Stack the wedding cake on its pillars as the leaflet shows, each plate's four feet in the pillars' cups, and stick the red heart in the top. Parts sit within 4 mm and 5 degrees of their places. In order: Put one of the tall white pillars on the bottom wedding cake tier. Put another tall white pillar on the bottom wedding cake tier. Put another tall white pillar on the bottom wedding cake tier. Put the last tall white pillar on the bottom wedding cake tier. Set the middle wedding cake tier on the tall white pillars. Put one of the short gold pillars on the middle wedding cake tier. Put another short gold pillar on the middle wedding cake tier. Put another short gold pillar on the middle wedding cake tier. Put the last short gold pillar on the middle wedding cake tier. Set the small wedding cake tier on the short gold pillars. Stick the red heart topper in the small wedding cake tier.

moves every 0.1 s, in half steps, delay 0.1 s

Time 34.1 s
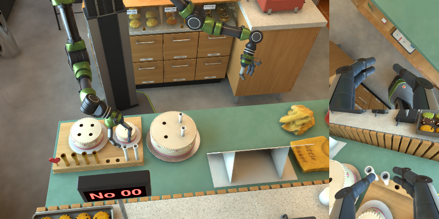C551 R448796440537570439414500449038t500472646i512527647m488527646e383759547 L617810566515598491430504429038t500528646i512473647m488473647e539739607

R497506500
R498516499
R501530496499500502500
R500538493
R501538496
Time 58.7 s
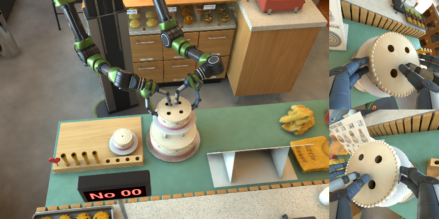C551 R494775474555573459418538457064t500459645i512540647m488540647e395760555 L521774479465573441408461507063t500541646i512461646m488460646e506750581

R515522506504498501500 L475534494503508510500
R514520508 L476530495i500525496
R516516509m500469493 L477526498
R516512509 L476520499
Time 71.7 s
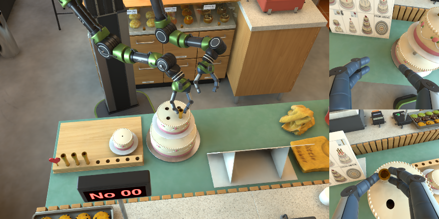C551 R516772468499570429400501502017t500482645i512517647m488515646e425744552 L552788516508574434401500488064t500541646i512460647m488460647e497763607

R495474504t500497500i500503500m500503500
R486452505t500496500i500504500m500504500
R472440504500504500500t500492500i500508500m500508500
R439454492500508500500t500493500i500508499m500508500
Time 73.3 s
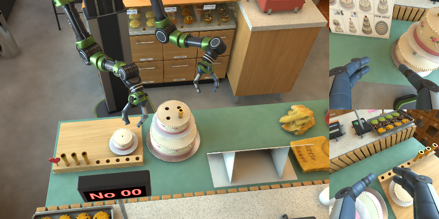C551 R457777452478570433405501532038t500472646i512527647m488527646e397759557 L552788516508574434401500488064t500541646i512460647m488460647e497763607

R381544463499522502500
R381546463499520502500
R381546463500520500500
R382548465500520500500
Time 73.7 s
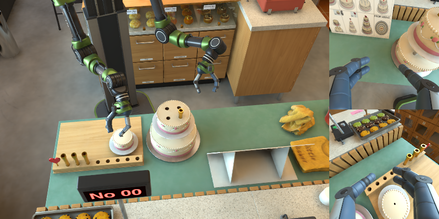C551 R437785445469570436410500544038t500472646i512527647m488527646e390762558 L552788516508574434401500488064t500541646i512460647m488460647e497763606

R383550464500520500500
R383552464499518502500
R384554465499516502500
R395552468500514500500
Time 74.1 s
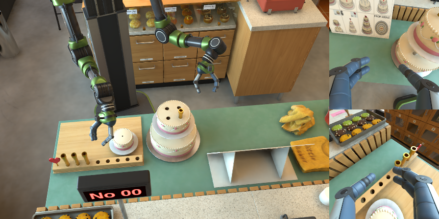C551 R417794439462570440416500554038t500472646i512527647m488527646e384763559 L552788516508574434401500488064t500541646i512460647m488460647e497763606

R408546473500512500500
R434538482500508500500
R458528489
R479516495
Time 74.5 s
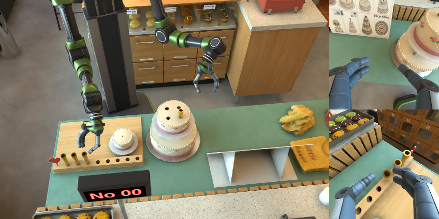C551 R402802435458570443419500559038t500472646i512527647m488527646e381763558 L552788515508574434401500488064t500541646i512460647m488460647e497763606

hold
R496502502500502500500
hold
R499498502
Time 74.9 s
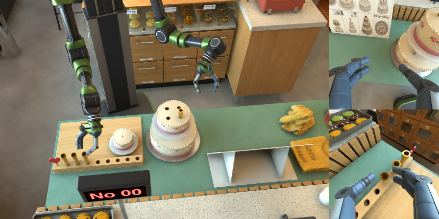C551 R401803434458570443420500560038t500472646i512527647m488527646e380763558 L552788516508574434401500488064t500541646i512460647m488460647e497763606

hold
R497502500
R497510500
R497522498
R495534496499500502500
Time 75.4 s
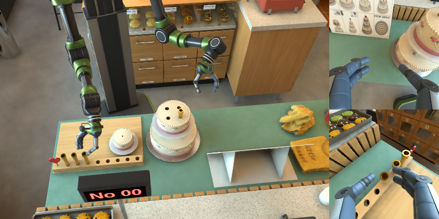C551 R401804434457570443420500560038t500472646i512527647m488527646e380763558 L552788516508574434401500488064t500541646i512460647m488460647e497763606

R495538496
R497536498
R498524499
R499512502
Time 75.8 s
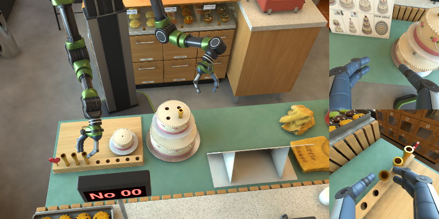C551 R400810433457570443420499560038t500472646i512527647m488527646e381763557 L552788516508574434401500488064t500541646i512460647m488460647e497763606

hold
hold
hold
hold
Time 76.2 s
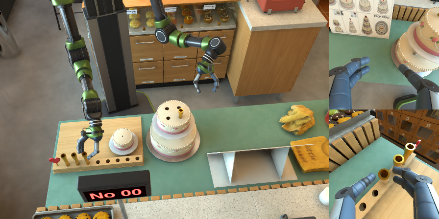C551 R400812433457570443420499560038t500472646i512527647m488527646e381763557 L552788516508574434401500488064t500541646i512460647m488460647e497763606

hold
Rt500504500i500496500m500497500
Rt500505500i500495500m500496500
Rt500505500i500495500m500496500
Rt500505500i500495500m500496500
Rt500505500i500495500m500496500
Rt500505500i500495500m500496500
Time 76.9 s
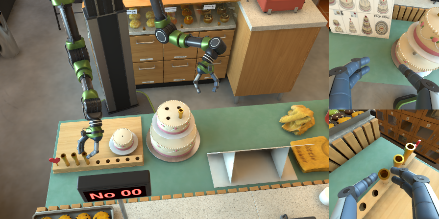C551 R400812433457570443420499560028t500478646i512522647m488523646e381763557 L552788516508574434401500488064t500541646i512460647m488460647e497763606

Rt500505500i500495500m500496500
Rt500501500i500499500m500496500
R499496502m500496501
R499486502i500500499m500496500
R497470500m500495500
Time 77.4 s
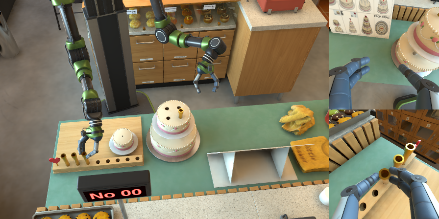C551 R400812433457570443420499560020t500481646i512519647m488517646e381763557 L552788516508574434401500488064t500541646i512460647m488460647e497763606

R497442500i500499500m500499500
R499414502t500505498i500496499m500498499
R508390506500498500500t500508497i500494498m500496498
R519378511500496500500
